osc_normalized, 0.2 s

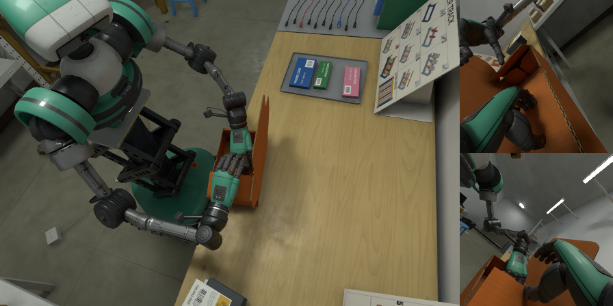R 518 -138 153, 2 81 -59, -6 59 81, 61, tips 15 10 124, 21 86 126, 4 86 126, -12 87 122, -28 89 109. L 506 -27 17, 15 2 -99, -22 98 -2, 62, tips 8 -11 124, 18 -89 125, 4 -86 125, -12 -87 122, -28 -89 109. Base. Camera 744 -468 889, -29 44 -85, 94 31 -15

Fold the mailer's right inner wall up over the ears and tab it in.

[-0.008, 0.028, -0.037, 0.001, 0.001, 0.004, -0.30, 0.000, 0.000, 0.000, 0.000, 0.000, 0.000, 0.000, 0.000, 0.000, 0.000, 0.000, 0.000, 0.000, 0.000, 0.000, 0.000, 0.000, 0.000, 0.000, 0.000, 0.000, -0.30, 0.000, 0.000, 0.000, 0.000, 0.000, 0.000, 0.000, 0.000, 0.000, 0.000, 0.000, 0.000, 0.000, 0.000, 0.000, 0.000, 0.000, 0.000]
